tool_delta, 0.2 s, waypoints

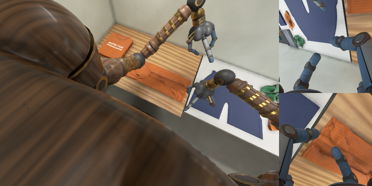R 421 698 229, -1 100 0, -80 0 61, 44, tips 0 -32 179, 146 0 157, 0 32 179, -146 0 158. L 420 493 474, 53 78 -33, -84 52 -12, 39, tips 0 30 179, 146 0 158, 0 -29 179, -146 0 158. Base. Head 38 70. Camera 1656, 0 94 33, 100 0 0

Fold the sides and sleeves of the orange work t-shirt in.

R500500500500500500501t500500500i500500500m500500500r499500500 L488530496490501510501t500500500i500500500m500500500r500500500 B500500500
